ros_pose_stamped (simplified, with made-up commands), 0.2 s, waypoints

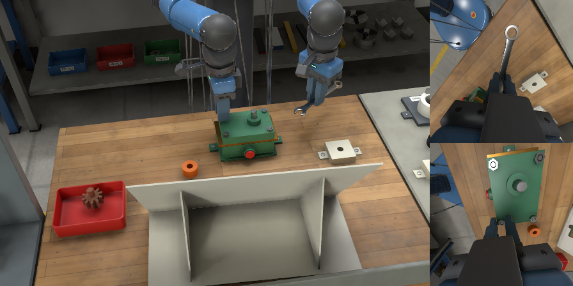R 475 -41 88, 0 0 -100, 99 17 0, 20. L 434 194 87, 0 0 -100, 76 65 1, 13. Base. Camera 1353 -45 839, -72 -1 -70, 2 100 -4
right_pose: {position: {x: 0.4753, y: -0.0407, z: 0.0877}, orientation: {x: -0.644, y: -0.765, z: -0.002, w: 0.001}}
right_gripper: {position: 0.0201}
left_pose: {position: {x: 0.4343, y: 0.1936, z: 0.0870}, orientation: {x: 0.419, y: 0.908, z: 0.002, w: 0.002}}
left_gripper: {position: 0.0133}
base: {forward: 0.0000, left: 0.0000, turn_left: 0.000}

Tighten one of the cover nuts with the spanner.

right_pose: {position: {x: 0.4755, y: -0.0406, z: 0.0874}, orientation: {x: -0.436, y: -0.900, z: -0.002, w: 0.001}}
left_pose: {position: {x: 0.4342, y: 0.1935, z: 0.0873}, orientation: {x: 0.419, y: 0.908, z: 0.002, w: 0.002}}
left_gripper: {position: 0.0002}
base: {forward: -0.0001, left: -0.0001, turn_left: 0.000}
